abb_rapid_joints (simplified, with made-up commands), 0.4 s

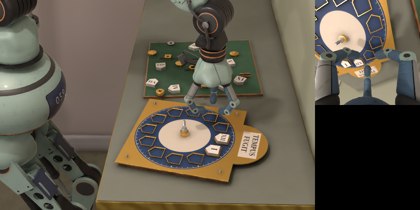R joints 16 39 84 3 50 -47, 538 -161 70, 0 0 -100, 88 48 0, 39, tips 0 -28 132, 24 14 133, -24 14 133. Torso joints 287. Base. Camera 597 -1147 781, -16 80 -57, 99 16 -5
MoveAbsJ [16.3,39.2,84.4,2.6,49.7,-46.6], v10, fine, tool0;
g_MoveTo 38.9;
Set_thumb [0.0,-27.5,132.4];
Set_index [23.8,13.6,132.5];
Set_middle [-23.9,13.6,132.8];
Set_torso [287.3];
Set_base [0.0,0.0,0.0];

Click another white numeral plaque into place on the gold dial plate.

MoveAbsJ [6.2,35.0,91.6,1.2,46.9,-31.7], v300, fine, tool0;
g_MoveTo 39.1;
Set_thumb [0.0,-28.0,133.0];
Set_index [24.1,13.6,132.5];
Set_middle [-24.3,13.9,132.7];
Set_base [-0.1,0.1,0.0];
